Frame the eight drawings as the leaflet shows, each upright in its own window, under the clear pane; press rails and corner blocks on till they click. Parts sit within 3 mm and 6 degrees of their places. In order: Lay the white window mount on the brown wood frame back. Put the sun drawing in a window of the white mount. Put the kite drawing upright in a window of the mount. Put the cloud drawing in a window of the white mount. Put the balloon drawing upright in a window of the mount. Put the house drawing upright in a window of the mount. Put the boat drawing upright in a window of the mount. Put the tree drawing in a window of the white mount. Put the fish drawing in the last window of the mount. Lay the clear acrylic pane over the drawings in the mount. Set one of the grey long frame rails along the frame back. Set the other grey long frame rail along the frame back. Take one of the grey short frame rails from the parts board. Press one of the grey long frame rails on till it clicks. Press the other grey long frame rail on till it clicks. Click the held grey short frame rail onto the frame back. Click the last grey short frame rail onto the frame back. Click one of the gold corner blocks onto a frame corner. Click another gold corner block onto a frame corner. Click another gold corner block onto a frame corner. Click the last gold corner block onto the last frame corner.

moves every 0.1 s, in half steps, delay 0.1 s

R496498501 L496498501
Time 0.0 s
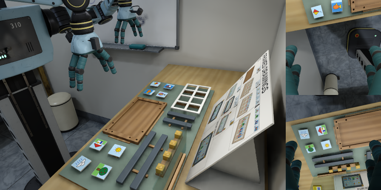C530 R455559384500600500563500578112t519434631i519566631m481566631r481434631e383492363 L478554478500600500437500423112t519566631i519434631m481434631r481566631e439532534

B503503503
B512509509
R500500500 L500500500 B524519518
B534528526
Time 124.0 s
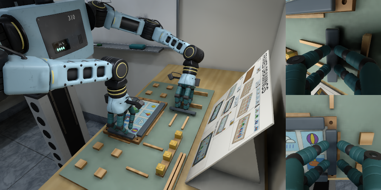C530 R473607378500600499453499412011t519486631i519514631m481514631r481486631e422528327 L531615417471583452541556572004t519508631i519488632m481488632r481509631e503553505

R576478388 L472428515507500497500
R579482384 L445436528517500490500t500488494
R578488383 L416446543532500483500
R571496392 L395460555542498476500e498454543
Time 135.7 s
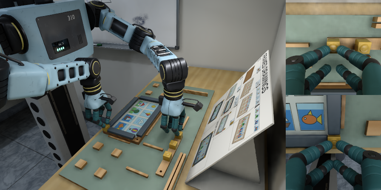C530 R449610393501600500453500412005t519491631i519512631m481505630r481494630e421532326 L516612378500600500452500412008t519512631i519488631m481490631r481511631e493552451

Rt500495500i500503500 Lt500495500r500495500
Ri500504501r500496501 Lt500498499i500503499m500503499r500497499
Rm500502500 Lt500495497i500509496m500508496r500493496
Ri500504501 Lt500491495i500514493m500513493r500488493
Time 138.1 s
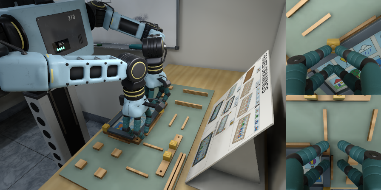C530 R489602365500600501454500411013t519486631i519514631m481514631r481486631e425527328 L503603411502600498408501461004t519510631i519489631m481495631r481506630e504554488

R569514449 L437494655503600503500
R538510472 L436498653505600502500
L439502640503588503500
L449510618503570503500
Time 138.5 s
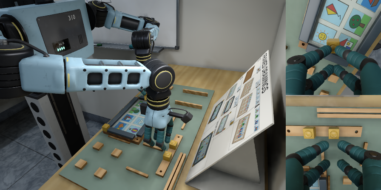C530 R503604355499600501454501411013t519486631i519514631m481514631r481486631e432530334 L493602435501600498401501515004t519510631i519489631m481495631r481506630e501551512

L461510584503548503500
L478508548
L490504520503512501500
hold
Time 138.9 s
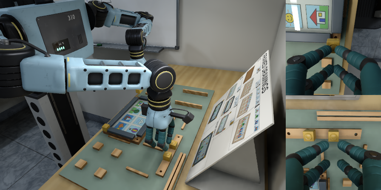C530 R503604355500600501454500411013t519486631i519514631m481514631r481486631e432530334 L486603451500600499411501546004t519510631i519489631m481495631r481506630e495545527

hold
hold
hold
hold
hold
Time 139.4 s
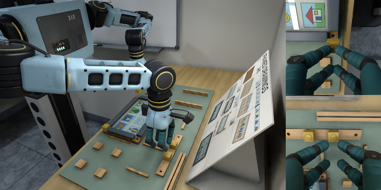C530 R503604355500600500454500411013t519486631i519514631m481514631r481486631e432530334 L486603452500600500412500547003t519509631i519489631m481495631r481506630e495545527

R497498499
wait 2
L493512494498502501500
L488522492e504504494
L488528492
L493526494497500499500
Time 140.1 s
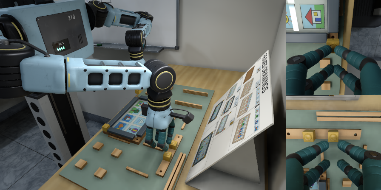C530 R503604355500600500454500411013t519486631i519514631m481514631r481486631e432530334 L485605451499600500412500548003t519509631i519489631m481495631r481506630e495546527

L496518495
L500512496
L499514498500500500500
L499518498
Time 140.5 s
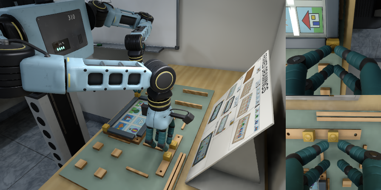C530 R503604355500600500454500411013t519486631i519514631m481514631r481486631e432530334 L485608450500600499412500548003t519509631i519489631m481495631r481506630e495547526

hold
L498508501
L498506501
hold
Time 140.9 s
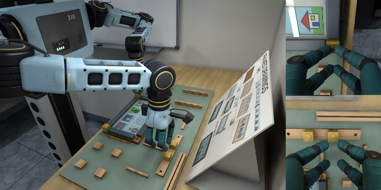C530 R503604355500600500454500411013t519486631i519514631m481514631r481486631e432530334 L485610450499600498412500548003t519509631i519489631m481495631r481506630e495547526

hold
R498522501 L498512501
R498542501 L498520501
R498548501 L498524501
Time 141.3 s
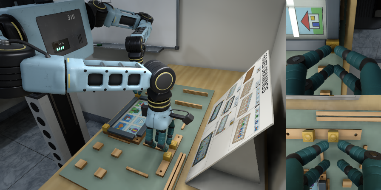C530 R503606355500600500454500411013t519486631i519514631m481514631r481486631e432530334 L485610450499600498412500548003t519509631i519489631m481495631r481506630e495547526

R500536500 L498526501
R499522498
hold
L500514500
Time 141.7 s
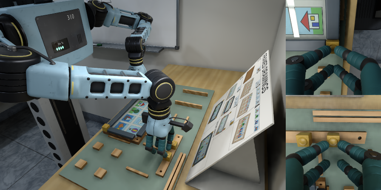C530 R503611355500600500454500411013t519486631i519514631m481514631r481486631e433534335 L485611450499600497412501548004t518509630i519489631m481495631r481506630e495547527

L498504501
L498502501
L498502501
L498502501
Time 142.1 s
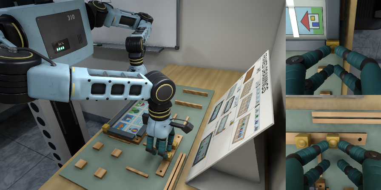C530 R503612355500600500454500411013t519486631i519514631m481514631r481486631e433534335 L485611450499600498412500548004t519509631i519489631m481495631r481506630e495547526

hold
hold
Rt500504501i500495500m500495500r500505500 L498502501t500493497i500512495m500509495r500491495
L498500501t500505499i500499498m500494499r500505499
Rt500504500i500494500r500505500 L498498501t500519500i500484500m500478501r500521501
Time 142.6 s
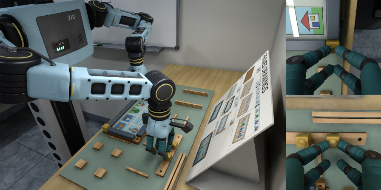C530 R503612355500600500454500411009t519487631i519513631m481512631r481488631e433534335 L485610450499600498412500548004t519509631i519489631m481495630r481507630e495547526

Rt500506500i500494500m500495500r500505500 L498496501t500523501i500478501m500473501r500526501
Rt500506500i500494500m500495500r500505500 L497486499i500480501
Rt500501499i500499499m500495500 L499474503t500508500i500489500
Rt500504497i500493497m500497498r500504498 L508452512
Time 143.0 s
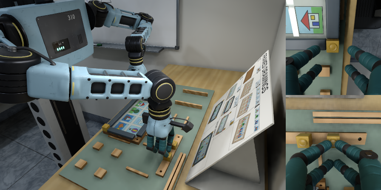C530 R503611355500600500454500411004t519490633i519510633m481507631r481493631e433534335 L485609450499600499412500548045t519531631i519470631m481470631r481530631e495547526

Rt500508496i500488494m500492495r500509495 L520428524
Rt500512495i500483492m500487493r500514492 L542404543502500499500
R498500501 L557390557
R498488501 L559402565
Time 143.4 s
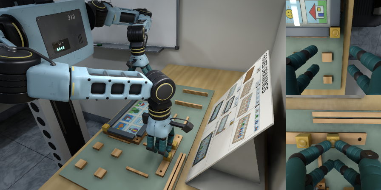C530 R503612355500600500454500411004t519489632i519510632m481506630r481495630e433534335 L489598454500600499412500548050t519533631i519467631m481467631r481533631e494542530

R495474503 L546426562
R479460516 L529458544502500499500
R460456534500502500500
R434460557
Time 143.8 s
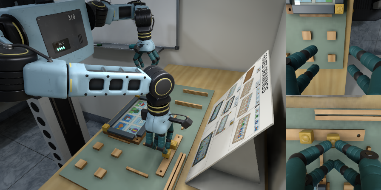C530 R502608356500600500454500411004t518490632i519510632m481506630r481495630e432532334 L496586463500600499412500548050t519533631i519467631m481467631r481533631e487532539

R413466573500502500500e467470471
R399474586
R395482588501502502500
R406496578501502502500
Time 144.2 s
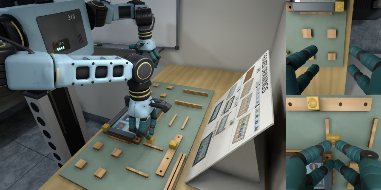C530 R489602368501600500454500411004t518490631i519510632m481506630r481495630e426527329 L497586464500600500412500548050t519533631i519467631m481467631r481533631e487532540

R425506563
R452510540
hold
hold
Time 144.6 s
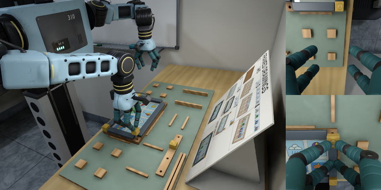C530 R478603377501600499453500412004t518490631i519510632m481506630r481495630e423527327 L497586464500600500412500548050t519533631i519467631m481467631r481533631e487532540

R495500503
hold
hold
R505512496
R511524491499500498500
